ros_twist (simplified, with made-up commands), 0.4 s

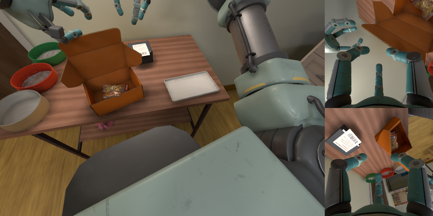R 605 -164 289, 1 30 -95, -36 89 28, 64, tips 0 -40 147, 34 20 147, -35 20 147. L 553 7 321, 54 -57 -62, -42 45 -79, 48, tips 0 28 145, 29 -17 147, -30 -17 147. Base. Camera 88 -31 486, 50 -24 -83, -44 -90 0

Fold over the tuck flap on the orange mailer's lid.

right_twist: {linear: {x: 0.002, y: -0.001, z: -0.002}, angular: {x: 0.00, y: 0.00, z: 0.00}}
right_gripper: {position: 0.064}
right_thumb: {thumb_x: 0.000, thumb_y: 0.000, thumb_z: 0.000}
right_index: {index_x: 0.000, index_y: 0.000, index_z: 0.000}
right_middle: {middle_x: 0.000, middle_y: 0.000, middle_z: 0.000}
left_twist: {linear: {x: -0.034, y: -0.003, z: -0.083}, angular: {x: 0.00, y: 0.00, z: 0.00}}
left_gripper: {position: 0.057}
left_thumb: {thumb_x: 0.000, thumb_y: 0.013, thumb_z: 0.004}
left_index: {index_x: 0.000, index_y: 0.000, index_z: 0.000}
left_middle: {middle_x: 0.000, middle_y: 0.000, middle_z: 0.000}
cmd_vel: {linear: {x: 0.000, y: 0.000}, angular: {z: 0.000}}
